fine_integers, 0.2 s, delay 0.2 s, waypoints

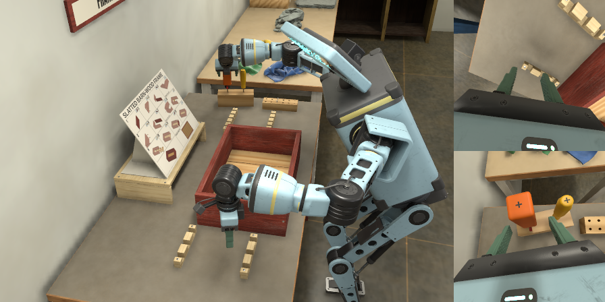R 627 -628 191, 3 -64 -76, -100 -6 1, 76. L 513 526 175, 1 -1 -100, 17 -99 1, 50. Base. Camera 390 1494 1117, 10 -83 -55, -99 -10 -3
62733,-62776,19059,18755,-17637,6799,7631,51262,52579,17473,31219,2637,157,4991,0,0,0

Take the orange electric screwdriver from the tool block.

63307,-64672,17267,18835,-17717,6739,7631,51266,52604,17454,31249,2717,77,4991,-8,-4,-1
